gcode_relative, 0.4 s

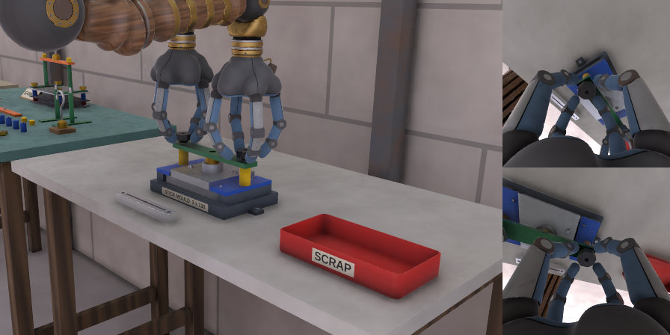R 579 -203 122, 0 0 -100, -43 -90 0, 46, tips 0 -33 179, 34 0 179, 0 33 179, -33 0 179. L 577 -7 123, 0 0 -100, 98 21 0, 47, tips 0 33 179, 34 0 179, 0 -33 178, -34 0 179. Camera -178 -999 392, 67 69 -27, 72 -69 2

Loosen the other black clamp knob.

T1 G91 G1 X-0.4 Y0.0 Z0.3 A0.0 B-0.3 C4.6 S17.4
T1 M100 (thumb) 0.0 6.3 -1.6
T1 M100 (index) -10.6 0.1 -2.0
T1 M100 (middle) -0.1 -10.5 -1.6
T1 M100 (ring) 10.3 0.0 -1.7
T2 G91 G1 X0.0 Y0.0 Z0.0 A-0.1 B-0.1 C4.8 S16.3
T2 M100 (thumb) 0.0 -5.2 -0.2
T2 M100 (index) -11.3 0.0 0.3
T2 M100 (middle) 0.3 10.8 0.2
T2 M100 (ring) 10.5 -0.1 -0.8
